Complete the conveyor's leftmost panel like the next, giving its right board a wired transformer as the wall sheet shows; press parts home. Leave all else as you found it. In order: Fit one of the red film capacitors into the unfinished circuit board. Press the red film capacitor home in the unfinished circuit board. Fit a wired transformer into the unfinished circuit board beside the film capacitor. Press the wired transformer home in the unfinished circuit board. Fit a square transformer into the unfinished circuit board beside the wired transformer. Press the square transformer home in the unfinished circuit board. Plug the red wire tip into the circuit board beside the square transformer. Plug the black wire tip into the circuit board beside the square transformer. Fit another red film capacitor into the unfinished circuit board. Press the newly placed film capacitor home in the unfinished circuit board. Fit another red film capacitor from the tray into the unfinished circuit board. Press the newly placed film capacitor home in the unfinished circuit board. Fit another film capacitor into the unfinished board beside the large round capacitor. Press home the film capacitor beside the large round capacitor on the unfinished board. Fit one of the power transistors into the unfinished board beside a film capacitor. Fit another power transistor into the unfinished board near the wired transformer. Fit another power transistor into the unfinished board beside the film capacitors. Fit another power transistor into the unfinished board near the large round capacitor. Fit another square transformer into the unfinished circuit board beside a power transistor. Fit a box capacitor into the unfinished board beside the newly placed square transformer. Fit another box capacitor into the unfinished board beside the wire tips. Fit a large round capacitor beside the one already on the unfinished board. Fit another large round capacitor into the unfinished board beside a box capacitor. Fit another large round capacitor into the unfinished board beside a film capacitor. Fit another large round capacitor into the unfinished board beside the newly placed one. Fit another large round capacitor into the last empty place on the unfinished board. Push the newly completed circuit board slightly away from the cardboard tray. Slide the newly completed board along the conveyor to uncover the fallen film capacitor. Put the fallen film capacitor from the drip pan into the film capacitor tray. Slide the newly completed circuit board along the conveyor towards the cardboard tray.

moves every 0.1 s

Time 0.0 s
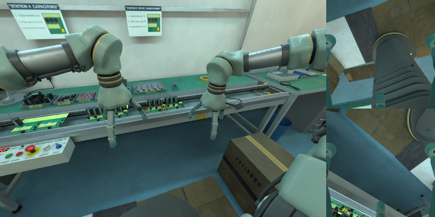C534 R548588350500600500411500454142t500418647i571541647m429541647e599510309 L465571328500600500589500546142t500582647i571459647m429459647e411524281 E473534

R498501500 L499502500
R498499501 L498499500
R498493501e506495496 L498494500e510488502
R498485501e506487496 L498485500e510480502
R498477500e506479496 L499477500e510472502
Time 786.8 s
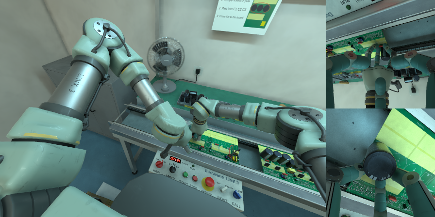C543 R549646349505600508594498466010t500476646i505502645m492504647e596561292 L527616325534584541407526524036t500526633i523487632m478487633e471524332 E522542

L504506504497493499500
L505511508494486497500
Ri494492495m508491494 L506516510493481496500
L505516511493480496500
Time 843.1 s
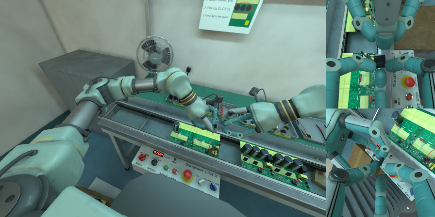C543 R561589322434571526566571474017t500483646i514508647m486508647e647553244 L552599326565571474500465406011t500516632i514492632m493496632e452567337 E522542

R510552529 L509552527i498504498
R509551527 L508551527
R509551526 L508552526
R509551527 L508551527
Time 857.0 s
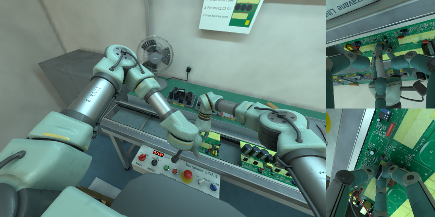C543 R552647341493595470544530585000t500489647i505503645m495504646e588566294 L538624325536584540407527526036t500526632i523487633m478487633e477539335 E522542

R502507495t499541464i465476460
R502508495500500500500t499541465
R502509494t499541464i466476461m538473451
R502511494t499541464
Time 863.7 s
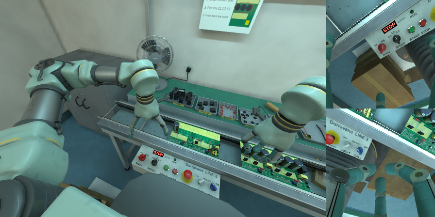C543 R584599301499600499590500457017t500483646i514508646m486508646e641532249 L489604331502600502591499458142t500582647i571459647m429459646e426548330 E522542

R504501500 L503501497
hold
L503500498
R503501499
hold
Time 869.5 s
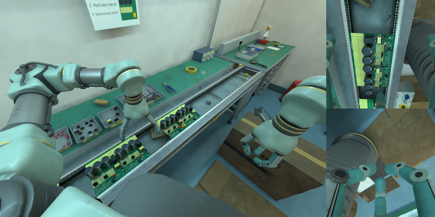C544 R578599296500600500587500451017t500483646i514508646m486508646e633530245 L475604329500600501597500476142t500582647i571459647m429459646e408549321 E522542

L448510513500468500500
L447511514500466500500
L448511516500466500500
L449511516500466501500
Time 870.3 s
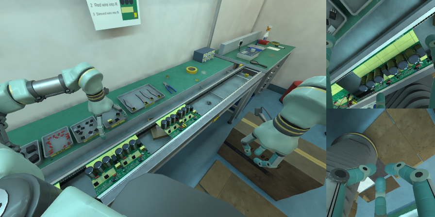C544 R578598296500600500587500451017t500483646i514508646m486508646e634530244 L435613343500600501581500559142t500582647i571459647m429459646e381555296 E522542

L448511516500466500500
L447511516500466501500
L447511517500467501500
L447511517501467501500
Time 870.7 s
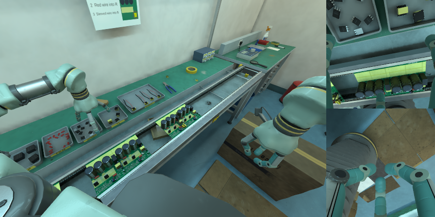C544 R578598296500600500587500451017t500483646i514508646m486508646e634530244 L415617349500600500548500588142t500582647i571459647m429459646e375555287 E522542

L447511517501466501500
L447511516501466501500
L448511516501466500500
L450511515501468500500
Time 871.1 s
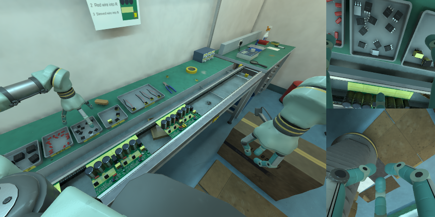C544 R578598296500600500587500451017t500483646i514508646m486508646e634530244 L397620355499600500511500599142t500582647i571459647m429459646e373556283 E522542

L457509513501473500500
L468507509500479501500
L483504504500488501500
hold
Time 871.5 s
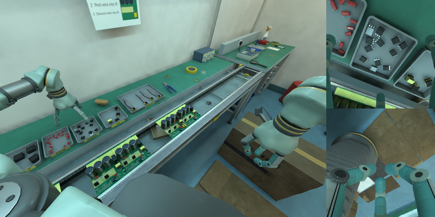C544 R578598296500600500587500451017t500483646i514508646m486508646e634530244 L383623360499600500482500598142t500582647i571459647m429459646e374556284 E522542

hold
hold
hold
hold
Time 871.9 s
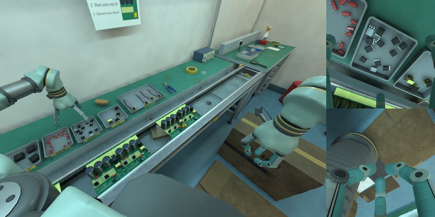C544 R578598296500600500587500451017t500483646i514508646m486508646e634530244 L383623360499600500482500598142t500582647i571459647m429459646e374556284 E522542

hold
L501500498
L500500499
hold
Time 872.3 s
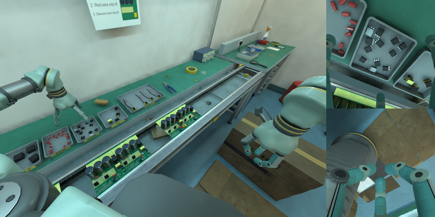C543 R578598296500600500587500451017t500483646i514508646m486508646e634530244 L383623360499600500482500598142t500582647i571459647m429459646e374556284 E522542

hold
hold
hold
L516510487492501498500
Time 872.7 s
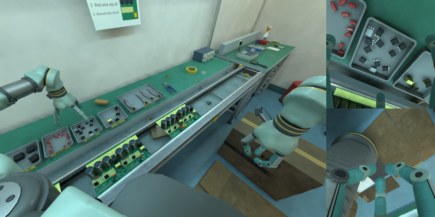C543 R578598296500600500587500451017t500483646i514508646m486508646e634530244 L383623360499600500482500598142t500582647i571459647m429459646e374556284 E522542

L530520478484503497500
L539528473479504496500e529512547
L536528475480503496500
L524524482487502497500
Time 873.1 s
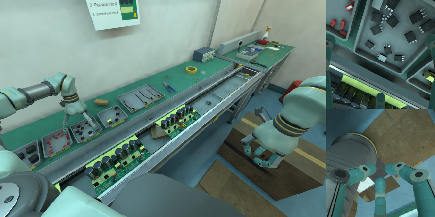C544 R578599296500600500587500451017t500483646i514508646m486508646e634530244 L395633352503597476485524596142t500582647i571459647m429459646e378558291 E522542

L512521489
L505517494
L504514496
L503510497
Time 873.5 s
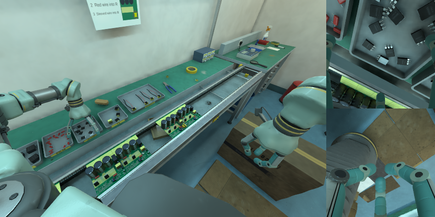C544 R578598296500600500587500452017t500483646i514508646m486508646e634530244 L397639350504596473486527595142t500582647i571459647m429459646e380560294 E522542

L503508496
hold
hold
L502501495
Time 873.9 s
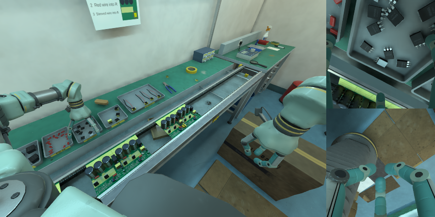C544 R578598296500600500587500451017t500483646i514508646m486508646e634530244 L397640350504596473486527595142t500582647i571459647m429459646e380561294 E522542

L501500494
L501500493
L501500492
L500500491
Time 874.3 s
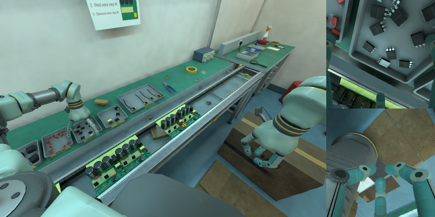C544 R578598296500600500587500451017t500483646i514508646m486508646e634530244 L396640349504596473486527595142t500582647i571459647m429459646e379560293 E522542

L499500490
L499500490
L498501489
L498501489
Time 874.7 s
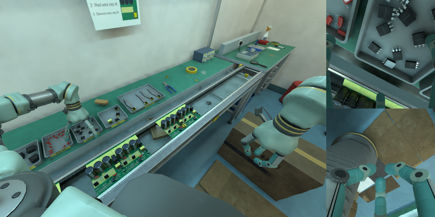C544 R578598296500600500587500451017t500483646i514508646m486508646e634530244 L395640346504596473486527595142t500582647i571459647m429459646e378560291 E522542

L498500489
L498500490
L498500490
L498500490
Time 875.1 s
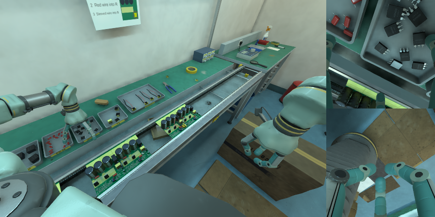C544 R578598296500600500587500451017t500483646i514508646m486508646e634530244 L394640343504596473486527595142t500582647i571459647m429459646e376559288 E522542

L498500490
hold
hold
hold
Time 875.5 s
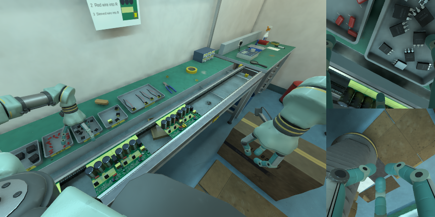C544 R578598296500600500587500451017t500483646i514508646m486508646e634530244 L393640342504596473486527595142t500582647i571459647m429459646e375559287 E522542

hold
hold
L500501496
hold
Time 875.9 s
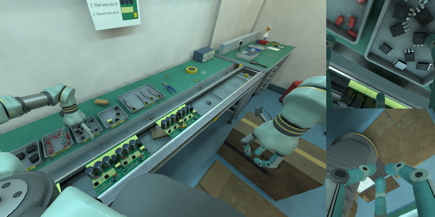C544 R578598296500600500587500451017t500483646i514508646m486508646e634530244 L393640342504596473487527595142t500582647i571459647m429459646e375559287 E522542

hold
L500500497
hold
hold
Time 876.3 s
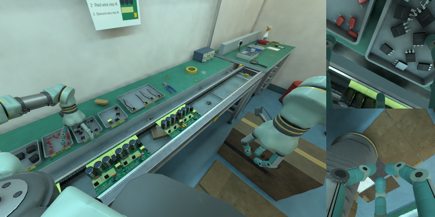C544 R578598296500600500587500451017t500483646i514508646m486508646e634530244 L393640342504596473486527595142t500582647i571459647m429459646e375559287 E522542

hold
L501499497
L501497497
L501496497
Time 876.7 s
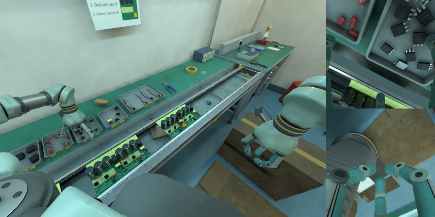C544 R578598296500600500587500451017t500483646i514508646m486508646e634530244 L393640342504596473486527595142t500582647i571459647m429459646e375559286 E522542

L501495498
L501496498
L501495497t500495500i496503500m504502500
L501494497t500488500i489506500m511506500
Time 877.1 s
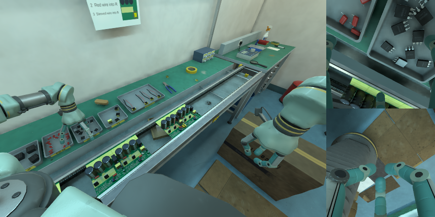C544 R578598296500600500587500451017t500483646i514508646m486508646e634530244 L393638342504596473486527595142t500579647i569460647m431460647e375558286 E522542

L501491497t500488500m511506500
L501488498500499500500t500490500i492505499m510506500
L501487499500498501500t500494500i492505499m510506500
L501490501501496502500t500495500i491505500m510506500
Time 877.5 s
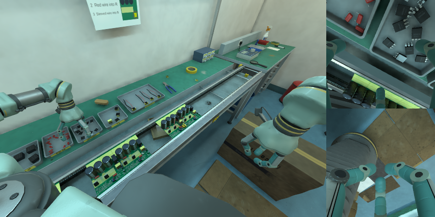C544 R578598296500600500587500451017t500483646i514508646m486508646e634530244 L393633342504596473485527595114t500566647i557467647m445468647e374558285 E522542

L501495503503494502500t500495500i490506500m510506500
L500500504504492502500t500494500i490506500m510506500
L499502505504491503500t500493500i490506500m510506500
L499503505504491503500t500492500i490506500m510506500
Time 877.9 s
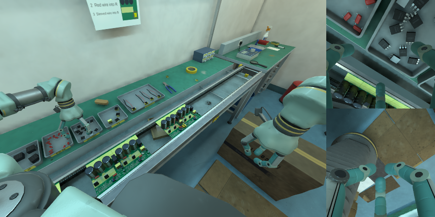C543 R578598296500600500587500451017t500483646i514508646m486508646e634530244 L393633345503598478474522594092t500559647i545474647m457475647e374557285 E522542

L500503506504491503500t500492500i490506498m510506495
L500503505504491502500t500491500i490506494m510506491
L500503505504491502500t500491500i490506490m511506487
L499503505504491502500t500492500i489506488m510506490
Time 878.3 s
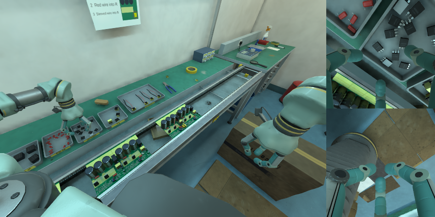C544 R578598296500600500587500451017t500483646i514508646m486508646e634530244 L392634348503599483463516591064t500549647i532481640m470483637e374557285 E522542

L500503506504491502500t500489493i490506491m510506494
L500503505504491502500t500488490i490505495m509506498
L500503505504491502500t500488488i491505498m505503499
L500503505504491502500t500488491i495503499m505503499
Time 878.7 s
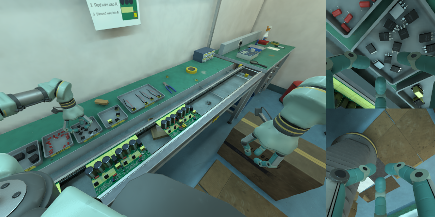C544 R578598296500600500587500451017t500483646i514508646m486508646e634530244 L392635351502599489452511587039t500534636i521488633m479488633e374558285 E522542

L500503506504491502500t500491495i496503500
L500503505504491501500t500492498m503501500
L500503505504491501500t500494499i498501500
L500503505504491501500t500495500
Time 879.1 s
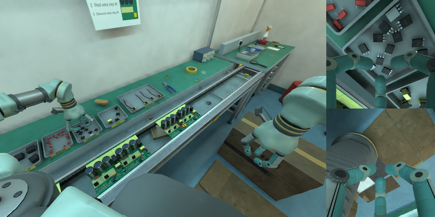C544 R578598296500600500587500451017t500483646i514508646m486508646e634530244 L391636354501600494442506581028t500524633i519490633m482489633e374558285 E522542

L500503505504491501500t500497499
L500503505504492501500t500496499i496502498m503502498
L500503505504492501500t500498500i499500500m499500500
L500502504503493501500i501500500m499500500
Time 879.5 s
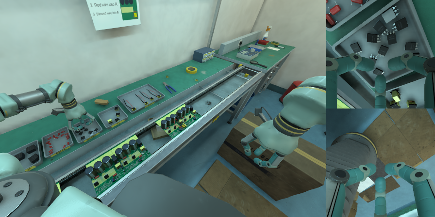C544 R578598296500600500587500451017t500483646i514508646m486508646e634530244 L391637357501600499434501575024t500521632i517490632m483490632e374558285 E522542

L500502502502494501500i502499501
hold
hold
L501500498
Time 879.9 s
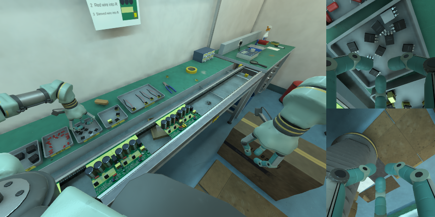C544 R578598296500600500587500451017t500483646i514508646m486508646e634530244 L391638358500600500431500572026t500521633i518490633m482490632e374558286 E522542

L501500498501500500500
hold
hold
L501507496500508500500
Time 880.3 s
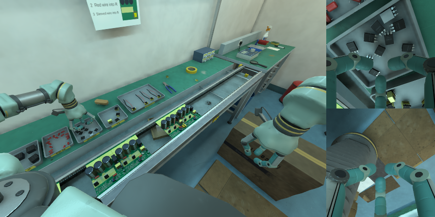C544 R578598296500600500587500451017t500483646i514508646m486508646e634530244 L391638358500600501431500572026t500521633i518490633m482490632e374558285 E522542

L501514495500515501500
L501519495499521501500
L501519495500521501500
L500519495500517500500
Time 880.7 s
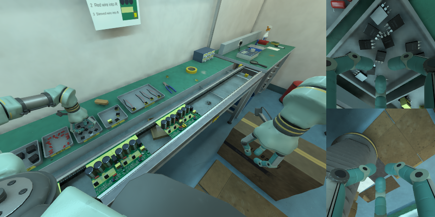C544 R578598296500600500587500451017t500483646i514508646m486508646e634530244 L391644357500600500451500587026t500521633i518490633m482490632e375559286 E522542

L500518495500511500500
L500515496500506500500
L501510497
L501505497
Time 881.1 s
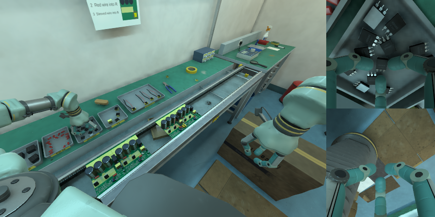C544 R578598296500600500587500451017t500483646i514508646m486508646e634530244 L391649357500600500458500591026t500521633i518490632m482490632e376560287 E522542

L501502497
hold
hold
hold
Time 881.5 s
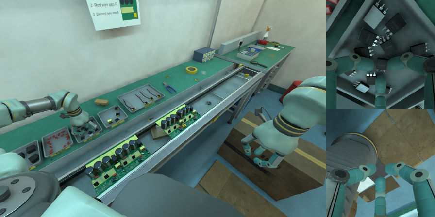C543 R578598296500600500587500451017t500483646i514508646m486508646e634530244 L391649357500600500458500591025t500521633i517490632m482490632e376561288 E522542

hold
hold
Li502500501
Lt500496500i498502501m503502500
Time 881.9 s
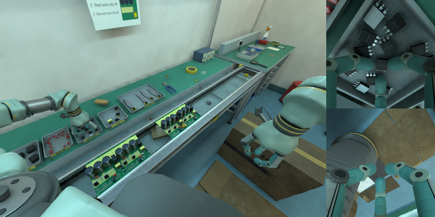C543 R578598296500600500587500451017t500483646i514508646m486508646e634530244 L391649357500600500458500591025t500521633i518490632m482490632e376561288 E522542

L501501498t500495500i497502501m504502501
Lt500495500i496502500m504502500
Lt500496500i496503500m504502500
Lt500501500i500501500m505503500
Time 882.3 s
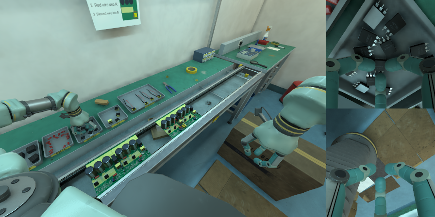C543 R578598296500600500587500451017t500483646i514508646m486508646e634530244 L391649357500600500458500591017t500516633i515491633m486492633e376561288 E522542

hold
L501501497m504502500
Lt500497499i497502498m502501498
Lt500495498i494503497m503502497
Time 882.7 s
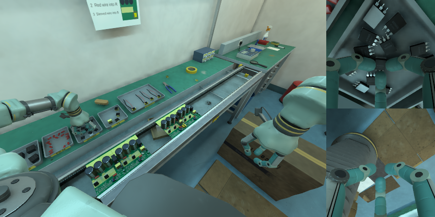C543 R578598296500600500587500451017t500483646i514508646m486508646e634530244 L391649357500600500458500591015t500517633i515491633m489494633e376561288 E522542

hold
Li494504496m504502497
Lt500496497i494505496
hold
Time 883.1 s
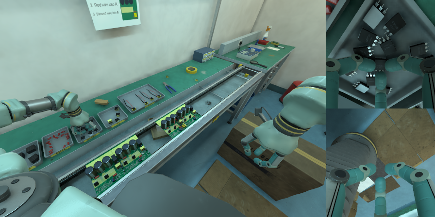C544 R578598296500600500587500451017t500483646i514508646m486508646e634530244 L391649357500600500458500591015t500516633i514491633m489494632e376561288 E522542

hold
hold
R499498499501500502500 L501497497
R498496500502499504500 L501492497
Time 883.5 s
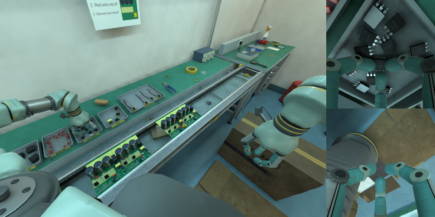C544 R578598296499600501587502452017t500483646i514508646m486508646e634530244 L391649356500600500458500591015t500516633i515491633m489494632e376560288 E522542

R496494501503499506500 L500484498
R496494501502499506500 L500479498
R496493501502499506500 L501475497
R496494501502499505500 L505474496
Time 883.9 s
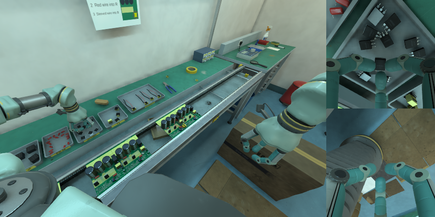C544 R576595298491600504588509453017t500483646i514508646m486508646e635531242 L391641356500600500458500591015t500516633i515491633m489494632e374559286 E522542

R496494501503499505500 L518471493
R496494501503499506500 L531469490
R496494501503499506500 L542468487500503500500i494506496m504501498
R496493501502499506500 L546471485499508499500
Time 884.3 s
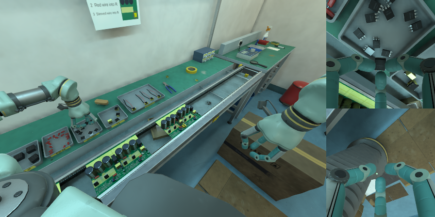C543 R574592299484598507587517455017t500483646i514508646m486508646e637533240 L402630353500600501460499592015t500516633i515491633m489494632e374557284 E522542

R496494501502499505500 L545477486499518497500
R496494502502499506500 L542482487498526494500
R496494502503499506500 L540485488498532493500
R496494501503499506500 L540486488499533493500
